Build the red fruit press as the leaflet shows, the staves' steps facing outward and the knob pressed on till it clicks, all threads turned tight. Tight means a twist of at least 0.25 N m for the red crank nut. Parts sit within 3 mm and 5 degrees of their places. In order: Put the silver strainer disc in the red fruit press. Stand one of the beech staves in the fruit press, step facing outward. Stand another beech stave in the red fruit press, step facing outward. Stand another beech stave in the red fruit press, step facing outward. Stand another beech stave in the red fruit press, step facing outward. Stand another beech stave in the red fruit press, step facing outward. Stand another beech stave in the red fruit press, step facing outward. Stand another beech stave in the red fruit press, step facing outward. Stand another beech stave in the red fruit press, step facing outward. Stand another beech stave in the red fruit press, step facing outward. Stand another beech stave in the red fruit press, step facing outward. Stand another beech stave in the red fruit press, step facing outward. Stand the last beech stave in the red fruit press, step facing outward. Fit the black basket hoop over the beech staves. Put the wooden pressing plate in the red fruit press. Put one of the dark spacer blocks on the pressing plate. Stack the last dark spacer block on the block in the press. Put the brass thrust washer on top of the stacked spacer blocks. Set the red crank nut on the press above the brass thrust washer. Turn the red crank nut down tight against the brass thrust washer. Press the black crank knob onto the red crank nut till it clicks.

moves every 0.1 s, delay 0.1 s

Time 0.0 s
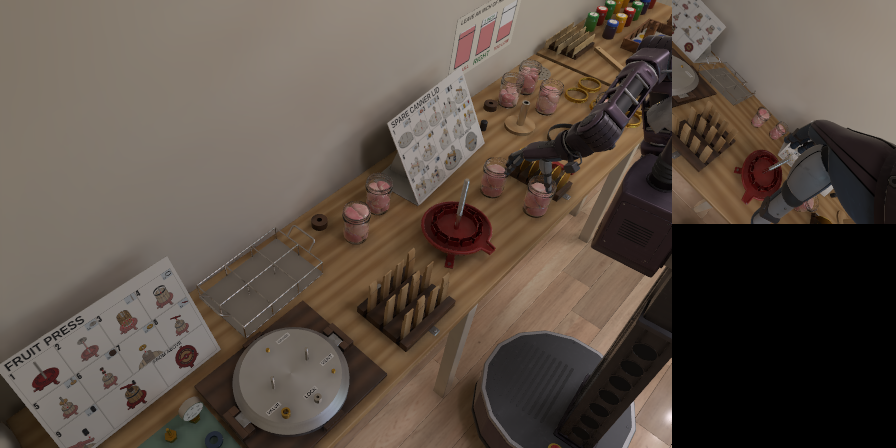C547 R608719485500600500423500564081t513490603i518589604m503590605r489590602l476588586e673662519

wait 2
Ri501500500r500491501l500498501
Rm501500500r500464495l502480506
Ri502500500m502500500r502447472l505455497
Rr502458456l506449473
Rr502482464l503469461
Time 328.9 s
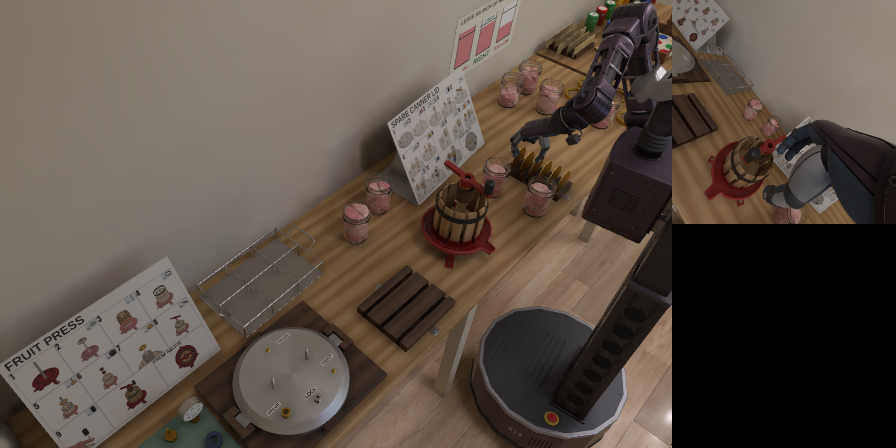C547 R618730519499600500414499551041t512513604i520566605m505566605r492534555l482533550e675665562

done
